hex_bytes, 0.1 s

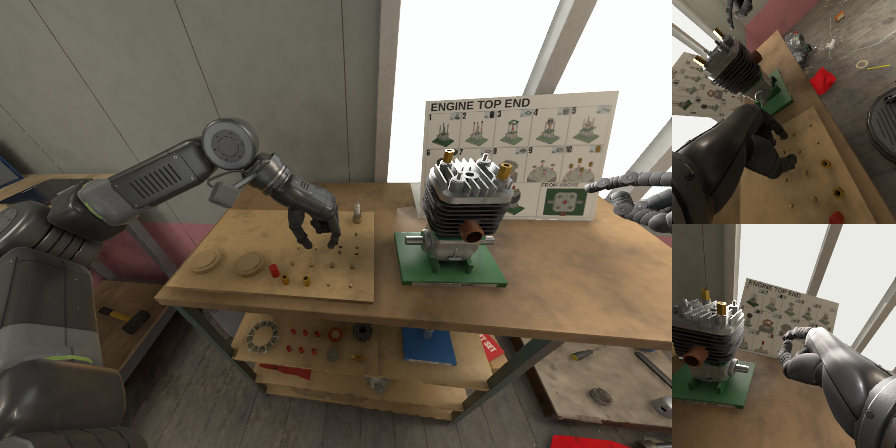R 359 229 231, -32 82 47, 30 -38 87, 0, tips 33 78 94, 29 110 121, 5 40 64, -10 38 59, -22 37 55. L -56 302 309, 0 100 0, -100 0 4, 16, tips 15 -25 124, 15 -69 126, 6 -43 74, -10 -40 66, -21 -39 60. Base. Head 25 30. Camera 408, -5 64 77, 100 8 0

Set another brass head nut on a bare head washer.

800800800800800800FFF80080080080080080080080080080080080080080080082E8678718008008A2D65800800800800800800800800800800800800800800800800800800800800
